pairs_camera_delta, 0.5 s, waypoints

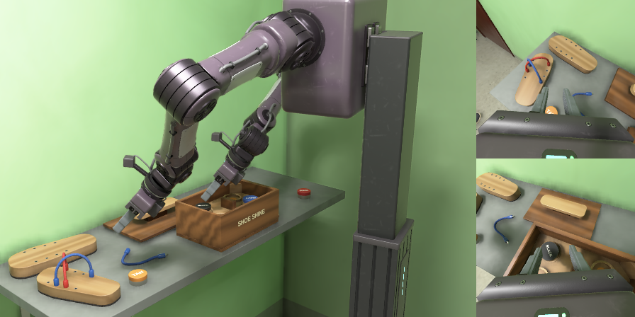R -84 98 1665, -61 70 37, 22 -30 93, 53. L -280 158 1395, -65 68 34, 17 -31 94, 29. Base. Camera 729, 0 -95 -31

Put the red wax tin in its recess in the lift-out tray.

R: position x=+105 y=-55 z=+85 rotation rx=+0.4 ry=+23.8 rz=+7.6 grip=+16 | L: position x=+1 y=+0 z=+0 | base forward=+0 left=+0 turn_left=+0.0
